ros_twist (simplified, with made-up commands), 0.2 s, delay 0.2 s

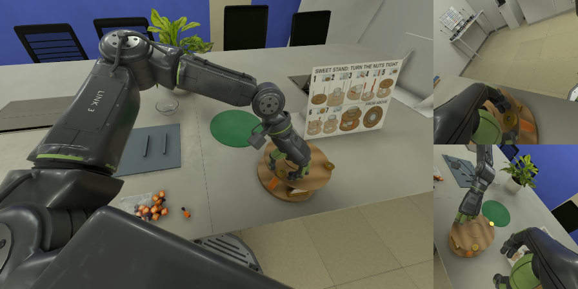R 423 -319 345, -2 -2 -100, 51 86 -2, 36, tips 15 21 125, 23 72 125, 6 73 125, -10 40 66, -22 39 60. L 359 -83 129, -1 0 -100, 18 98 0, 38, tips 15 -21 124, 23 -73 125, 7 -73 125, -10 -40 66, -21 -39 59. Base. Head 20 50. Camera 94 25 507, 60 22 -77, 34 -94 0

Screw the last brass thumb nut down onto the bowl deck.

right_twist: {linear: {x: 0.000, y: -0.002, z: -0.001}, angular: {x: 0.00, y: 0.00, z: 0.00}}
right_gripper: {position: 0.036}
right_thumb: {thumb_x: 0.000, thumb_y: 0.000, thumb_z: 0.000}
right_index: {index_x: 0.000, index_y: 0.000, index_z: 0.000}
right_middle: {middle_x: 0.000, middle_y: 0.000, middle_z: 0.000}
right_ring: {ring_x: 0.000, ring_y: 0.000, ring_z: 0.000}
right_little: {little_x: 0.000, little_y: 0.000, little_z: 0.000}
left_twist: {linear: {x: 0.000, y: -0.002, z: -0.006}, angular: {x: 0.01, y: 0.00, z: 0.99}}
left_gripper: {position: 0.037}
left_thumb: {thumb_x: 0.000, thumb_y: 0.000, thumb_z: 0.000}
left_index: {index_x: 0.000, index_y: 0.000, index_z: 0.000}
left_middle: {middle_x: 0.000, middle_y: 0.000, middle_z: 0.000}
left_ring: {ring_x: 0.000, ring_y: 0.000, ring_z: 0.000}
left_little: {little_x: 0.000, little_y: 0.000, little_z: 0.000}
cmd_vel: {linear: {x: 0.000, y: 0.000}, angular: {z: 0.00}}
head: {pan: 0.00, tilt: 0.00}
